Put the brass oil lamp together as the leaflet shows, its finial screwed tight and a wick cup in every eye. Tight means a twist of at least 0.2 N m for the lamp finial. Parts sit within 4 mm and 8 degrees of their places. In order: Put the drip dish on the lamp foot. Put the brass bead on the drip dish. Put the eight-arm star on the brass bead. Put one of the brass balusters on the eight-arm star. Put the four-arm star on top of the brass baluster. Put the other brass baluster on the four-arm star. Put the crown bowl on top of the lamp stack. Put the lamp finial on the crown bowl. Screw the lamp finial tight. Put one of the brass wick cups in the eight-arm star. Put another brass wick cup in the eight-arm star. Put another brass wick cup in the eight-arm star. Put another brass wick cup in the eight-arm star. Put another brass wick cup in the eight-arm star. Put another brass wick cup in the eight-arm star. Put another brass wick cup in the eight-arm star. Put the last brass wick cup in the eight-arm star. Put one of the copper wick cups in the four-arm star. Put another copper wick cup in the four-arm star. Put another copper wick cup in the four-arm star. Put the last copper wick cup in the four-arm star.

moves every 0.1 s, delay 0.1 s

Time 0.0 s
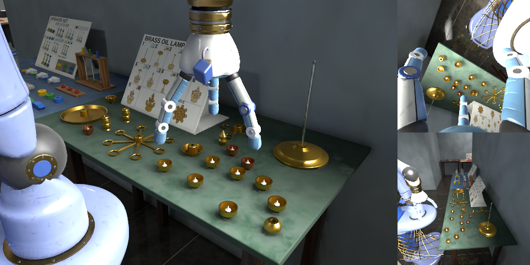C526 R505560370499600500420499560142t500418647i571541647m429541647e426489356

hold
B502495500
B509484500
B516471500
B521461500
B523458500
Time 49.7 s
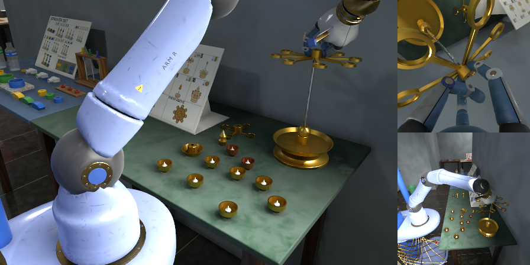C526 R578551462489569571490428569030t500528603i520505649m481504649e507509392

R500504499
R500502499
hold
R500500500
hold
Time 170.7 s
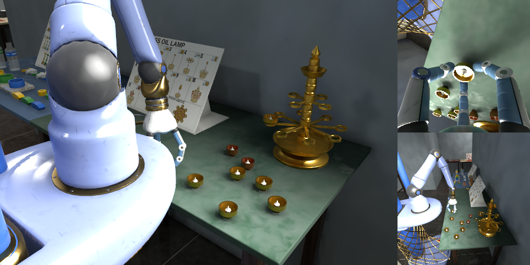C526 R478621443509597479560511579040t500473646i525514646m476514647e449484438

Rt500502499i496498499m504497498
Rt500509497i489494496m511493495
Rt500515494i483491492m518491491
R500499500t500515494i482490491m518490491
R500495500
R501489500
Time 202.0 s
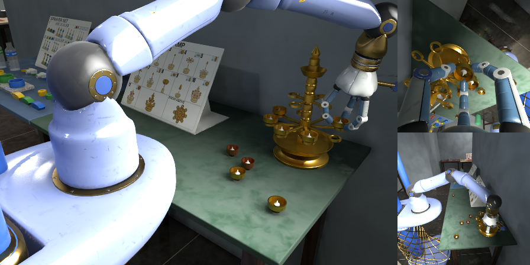C526 R592590441492598520434510425035t500474646i522512646m478513646e517510427

R499507505
R499503502i483492492m516486491
hold
hold
R500501499
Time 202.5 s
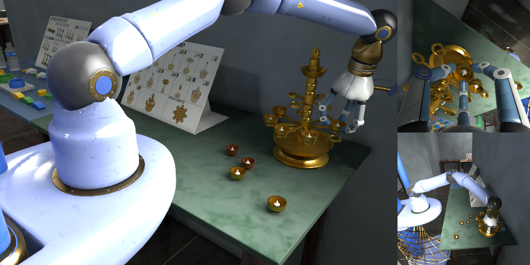C526 R592592443492597521434511426035t500474646i521513645m477513646e517512428

R500503499
R500507499
R500510499
R500511499
R500510500
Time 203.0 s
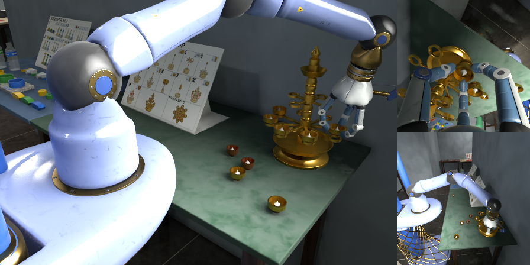C526 R592596443492597521434511426035t500474646i521513645m477512646e517513429

R500507500
R500504500i485491493m518488491
hold
hold
R500501500t500508497i492495497m509494496
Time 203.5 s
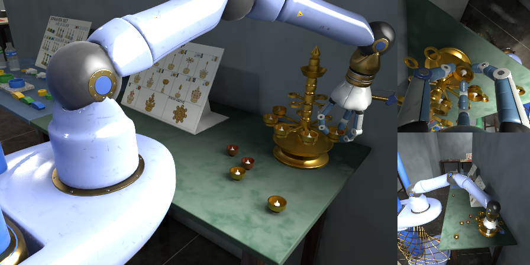C526 R592598443492597521434511426035t500474646i521513645m477513646e518514429

Rt500499500i499500500m500499500
Ri501501500m499500500
Rt500499500m499501500
Rt500499500i502501500m499501500
Rt500498500i502501500m498501500
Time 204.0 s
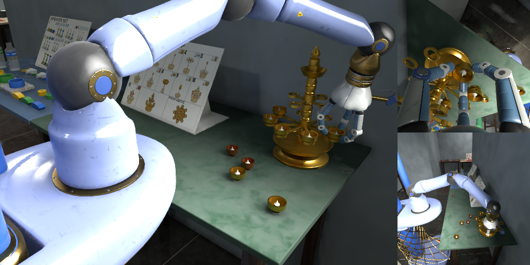C526 R592599443492597521434511426040t500471646i522514645m475514646e518514429

Rt500492500i508504501m494504500
Rt500493500i508504501
Rm496503500
Rt500499500
R500497499
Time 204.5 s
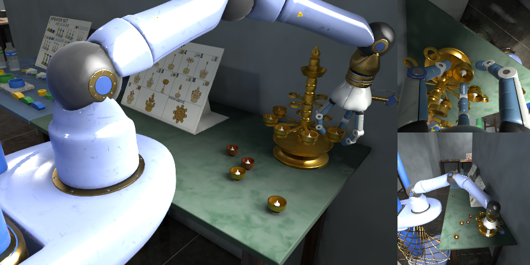C526 R592599443492597521434511426055t500464646i530518646m469517647e518514429

R500492498
R499484495
R497476491
R488473486
R473475480e476469506
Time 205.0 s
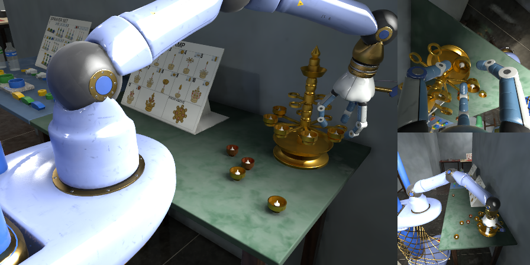C526 R591591440493597521434511426056t500464646i531518646m469518647e517510428

R458481481500500500500e466465510
R448488487e459464511
R442495497e455467510
R440498508e453472509
R442500517499500501500e453477508
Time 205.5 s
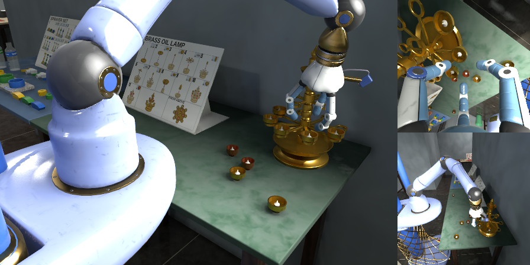C526 R566584434494597522434513426056t500464646i531518646m469518647e498492432

R444502523e454481506
R447503524e457485504
R451503521e462487501
R459502516e469489498
R467501511e475492497
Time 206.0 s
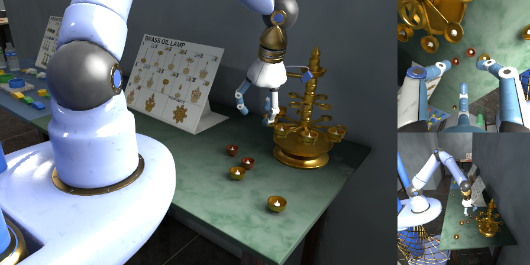C526 R538585445494597521434512426056t500464646i531518646m469518647e474481434

R476501507500500501500
R485501504
R492501502
R497500500
hold
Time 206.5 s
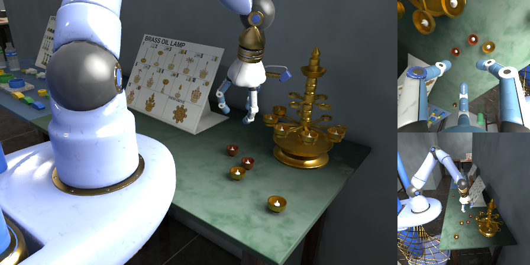C526 R528585448493597521434511426056t500464646i531518646m469518647e465478432

hold
hold
B503502500
B509508500
B518517500
R499500502 B527525500
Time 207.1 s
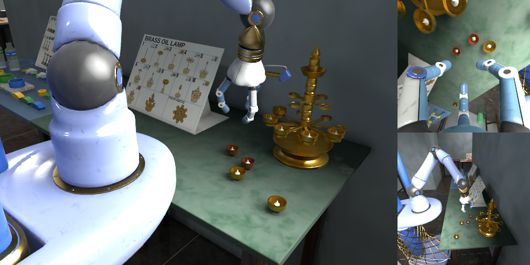C526 R528585449493597521434511426056t500464646i531518646m469518647e465478434

B533530500
B537533499
R500500500 B538535499
B536533500
B531528500
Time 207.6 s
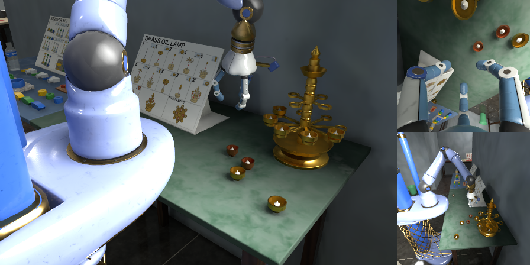C526 R526585473493597521434511426056t500464646i531518646m469518647e463478458

B524522500
B516514500
hold
hold
hold
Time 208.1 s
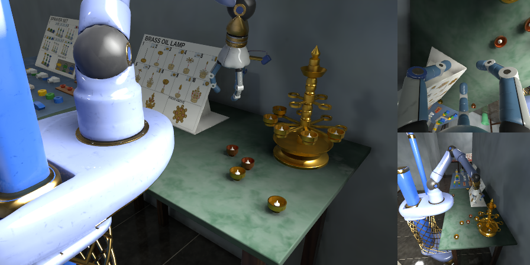C526 R524585488493598521434511426056t500464646i531518646m469518647e461478473

hold
hold
hold
hold
hold
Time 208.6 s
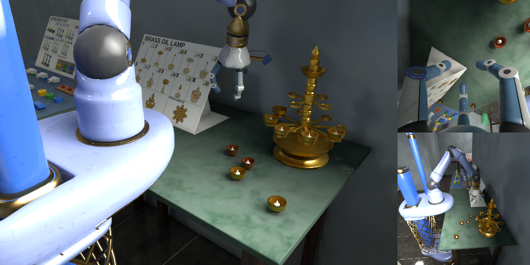C526 R524585488493597521434511426056t500464646i531518646m469518647e461478473

R495500502
R489500504500499500500
R478500509500497500500
R469500514500493500500
R458501519499484500500
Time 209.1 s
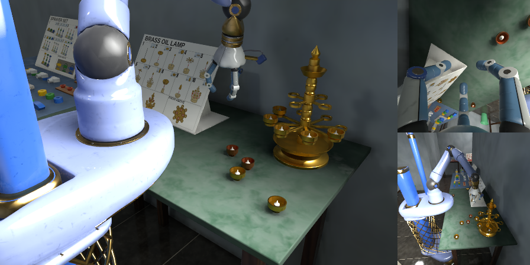C526 R520585490492597521435511425056t500464646i531518646m469518647e458477471

R453502524499474500500
R452502526498464500500e480499498
R454502527498457500500e483503502
R457503526498454500500
R460504525498453500500
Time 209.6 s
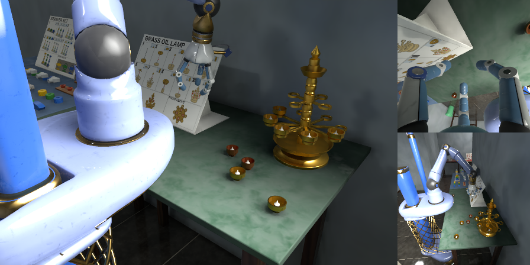C526 R495586502484598512483509402056t500464646i531518646m469518647e446475469

R462504526498453500500
R462504527499454499500
R463504527499454499500
R463504527500454499500e484512508
R463505527500454499500
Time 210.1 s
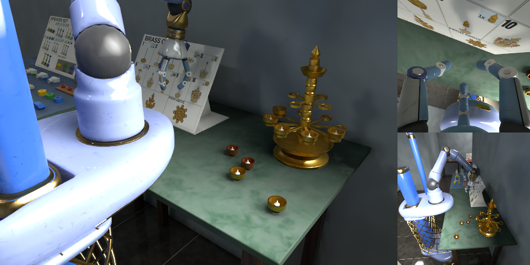C526 R474589515484598493565505424056t500464646i531518646m469518647e439479472

R463505528500454499500
R464505528500454499500
R465505528500454499500
R465505528501454498500
R465506528501454499500
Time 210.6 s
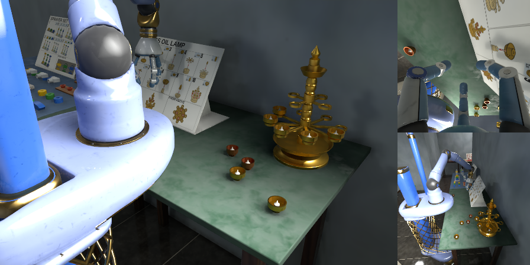C526 R455591530497598483600503501056t500464646i531518646m469518647e431486477

R465506528501454499500e485516507
R466506529502454499500
R466507529502454499500
R467507528502454499500
R468508528502454500500
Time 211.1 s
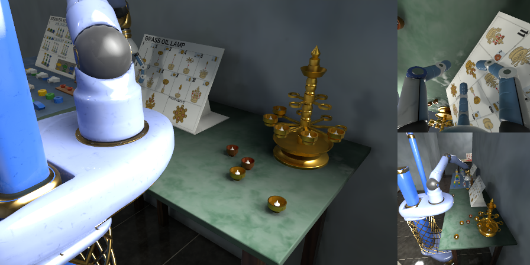C526 R437595546512599489564501577056t500464646i531518646m469518647e424495481

R467509528502454500500
R465511531502454500500
R464513532502457500500
R466516530502466500500
R471519527501477501500
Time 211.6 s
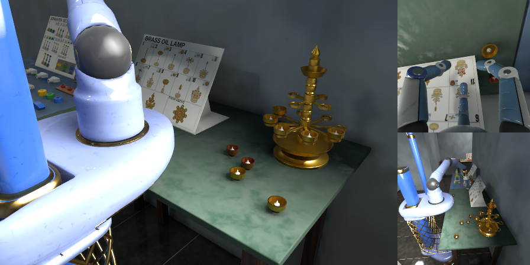C526 R419600562516599503484499599056t500464646i531518646m469518647e422506486

R479521520501486501500
R486521513501493501500
R493516507
R498511503
hold
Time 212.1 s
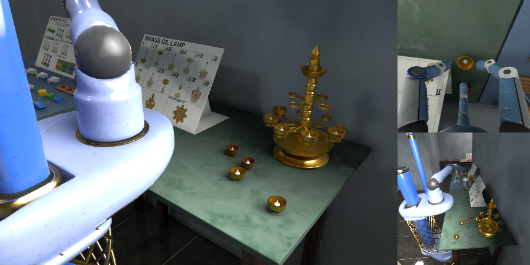C526 R409611572513599508460498592056t500464646i531518646m469518647e421524492

R501501500
hold
hold
R501503501
R502507502
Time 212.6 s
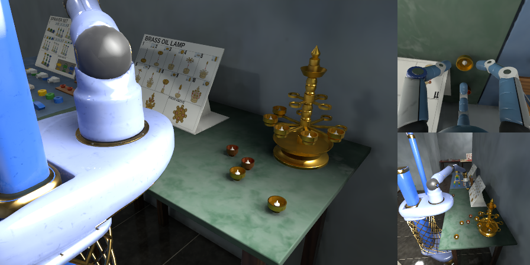C526 R409612572513599508461498592056t500464646i531518646m469518647e421524492

R502513503
R502517503
R501518502
R500514501
R500510500
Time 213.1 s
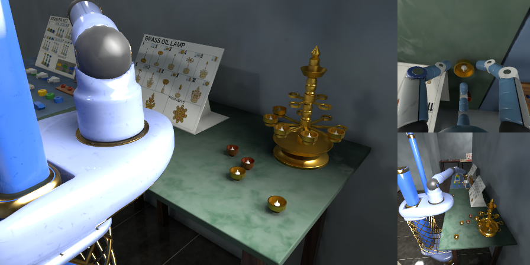C526 R410620573513599508461498592056t500464646i531518646m469518647e422531494

R501506500
hold
R500500500
hold
R500500500
Rt500502500i498499500m503499500
Rt500505500i496498500m504498500
Rm504498500
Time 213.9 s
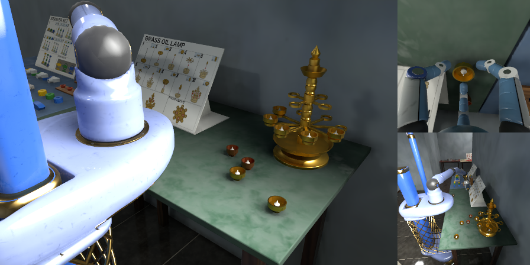C526 R410622574513599508461498592055t500464646i530518646m469518647e422533494

Rt500504500i496498500m504498500
Rt500504500i496498500m504498500
Rt500504500i496498500m504498500
Rt500504500i496497500m504497500
Rt500504500i496497500m504497500
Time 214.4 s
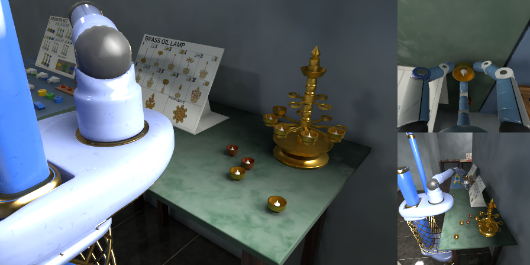C526 R410622574513599508461498592042t500471646i525515646m475514647e422533494

Rt500500501i500499500m501500500
Rt500506498i493496497m507496497
Rt500512495i486492493m515492493
Rt500516493i481489490m519489490
R500499500m518489491
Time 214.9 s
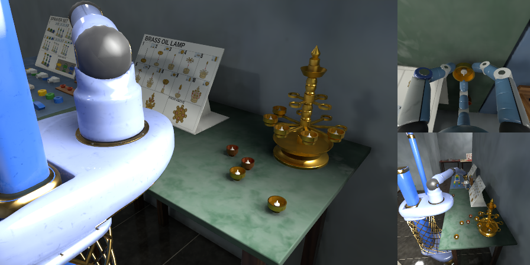C526 R410622574513599508461498592036t500474646i523513646m478513646e422533494

R500494500i482490492
R500487499
R501476498
R502466495
R505460486
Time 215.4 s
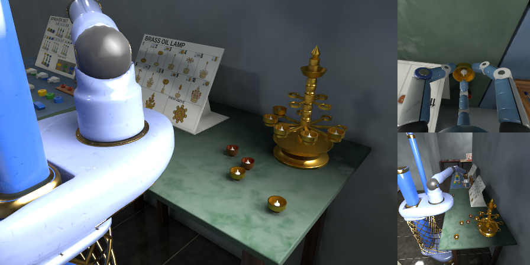C526 R410615573513599508461497592036t500474646i522513646m478513646e422528493

R509459475e494441479
R516464464
R523470457
R530475455499502500500
R535478455499503499500
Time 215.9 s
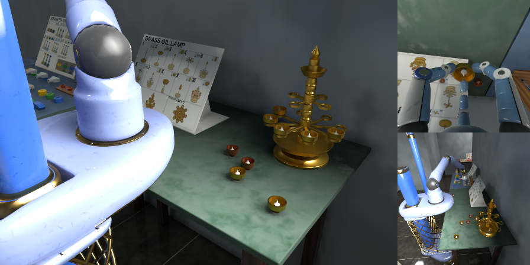C526 R418596556513599509461496592036t500474646i522513646m478513646e421498482

R539480458499503499500
R542480462499504500500
R546479466499506500500m517488492
R548479469498507499500
R549479472498508499500
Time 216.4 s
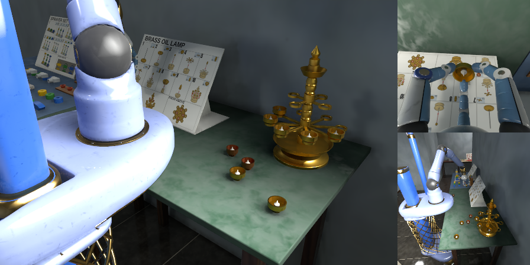C526 R440585536513599509468496595036t500474646i522513646m478513646e432476466

R551478475499510499500
R553478477499512500500
R554478479499514500500e517489483
R554479482499515499500
R555480483499516499500
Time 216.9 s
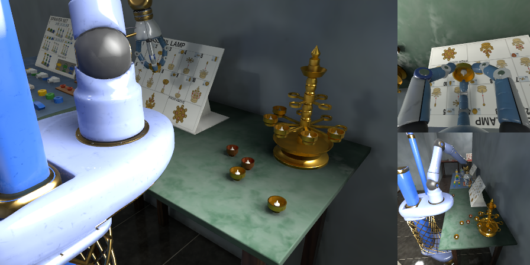C526 R467574523514599505487497599036t500474646i522513646m478513646e443466455

R556482484499516499500
R557483485500516500500
R557485487500517500500
R558487487499518499500
R558490487499518499500
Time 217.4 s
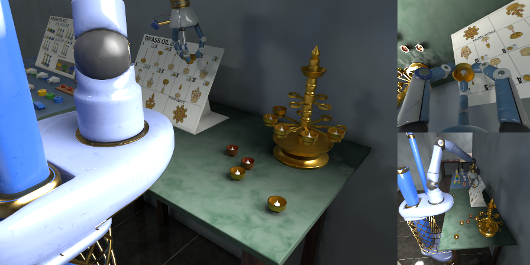C526 R496565515515599500518497598036t500474646i521513646m478513646e452464451

R557493487500518499500
R558496486500519499500e516510518
R558499487500519499500e518513522
R558503487500520499500
R558507486500521499500
